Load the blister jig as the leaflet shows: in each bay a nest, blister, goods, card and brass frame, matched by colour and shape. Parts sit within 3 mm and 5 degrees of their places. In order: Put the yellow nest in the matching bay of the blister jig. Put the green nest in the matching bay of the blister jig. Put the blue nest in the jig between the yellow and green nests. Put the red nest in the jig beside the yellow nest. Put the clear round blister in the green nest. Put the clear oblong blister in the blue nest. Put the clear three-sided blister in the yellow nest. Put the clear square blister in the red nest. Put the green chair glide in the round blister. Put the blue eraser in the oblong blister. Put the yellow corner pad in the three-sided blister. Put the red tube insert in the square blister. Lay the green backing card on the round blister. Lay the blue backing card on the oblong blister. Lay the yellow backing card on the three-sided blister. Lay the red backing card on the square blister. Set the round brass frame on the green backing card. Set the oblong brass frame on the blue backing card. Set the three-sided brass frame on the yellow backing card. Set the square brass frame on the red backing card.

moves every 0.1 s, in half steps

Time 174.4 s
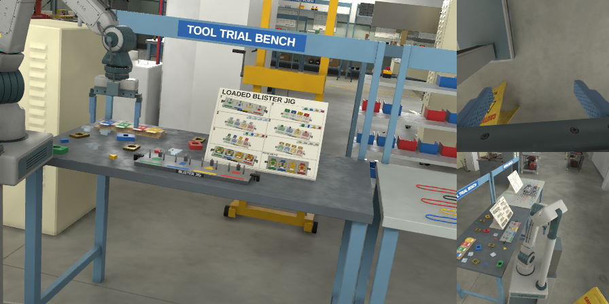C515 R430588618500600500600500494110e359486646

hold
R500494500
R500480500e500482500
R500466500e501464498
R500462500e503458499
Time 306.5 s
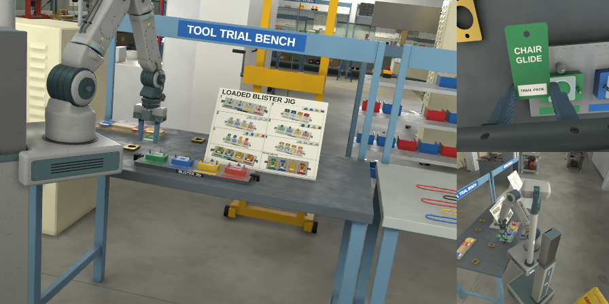C515 R443628724499600500597501477045e420490695

R545516402
R533522429
R520524458
R508516484
hold
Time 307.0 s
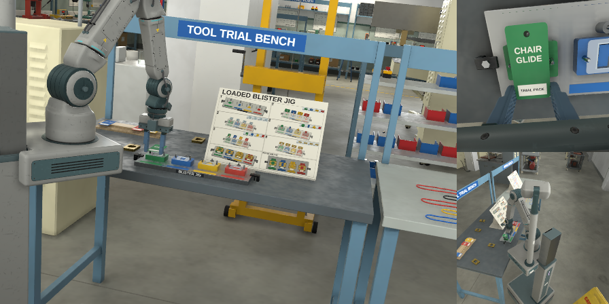C515 R449632710500600500597500477045e429490689

R499500497
hold
R500500500
R502502501
R503502499
R501506498
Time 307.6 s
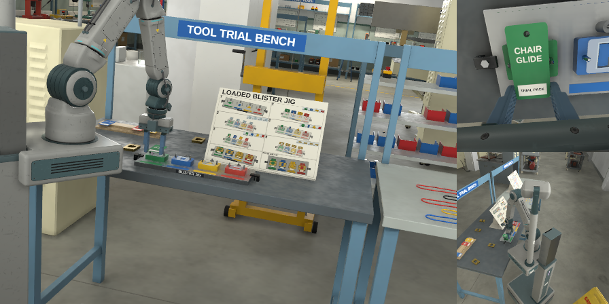C515 R449633710500600500597500477045e429491689

R501510498
R500512500
R500512500
R500512500
R500512500
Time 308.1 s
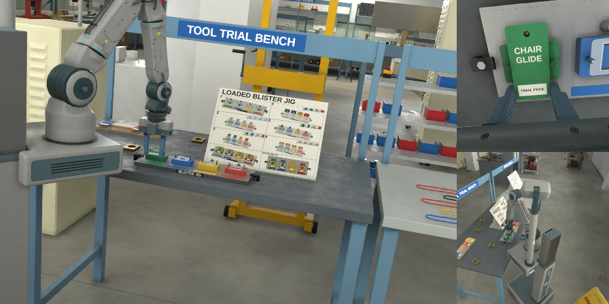C515 R449636710500600500597500477045e431493691

R500510500
R500506500
R500504500
hold
R500500500500502500500
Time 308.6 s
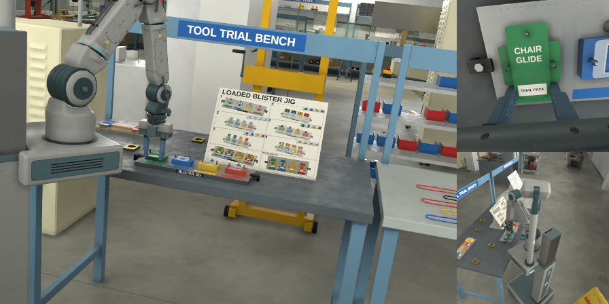C515 R449637710500600500597500477045e432494692

hold
R500500500500500500510
R500500500500500500508
hold
hold
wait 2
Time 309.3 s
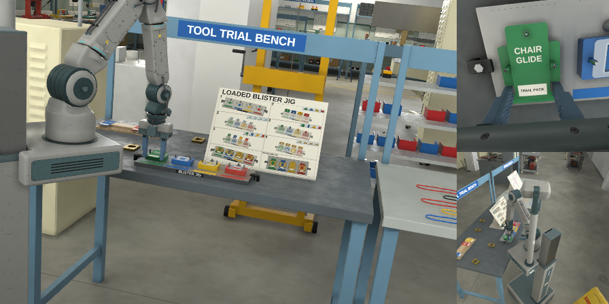C515 R449637710500600500597500476053e432494693

R500476500
R499456502
R491454518
R477464538500500500503
R461474569
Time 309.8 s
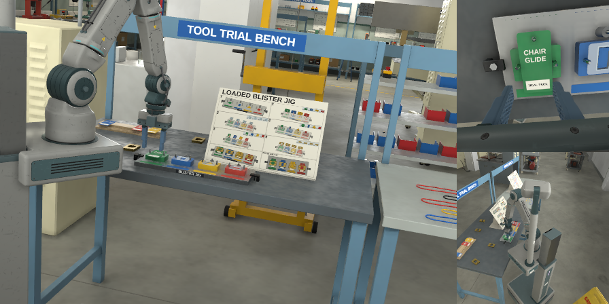C515 R447629714500600500597500476056e425488689

R446482593
R437488607e442510551
R433492610
R431496611
R433496610
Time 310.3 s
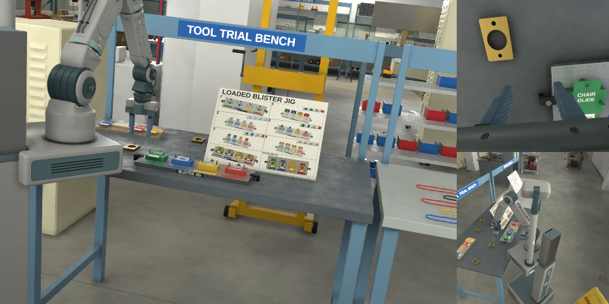C515 R431625742500600500597500476056e411491701

R433498611500498500500
R433498611
R435500612
R435500610
R435502610
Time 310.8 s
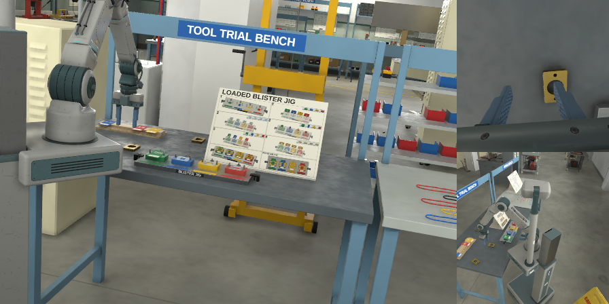C515 R413625772500600499597500477056e399501715

R435502612
R435502612
R433504610
R435506610
R435508610
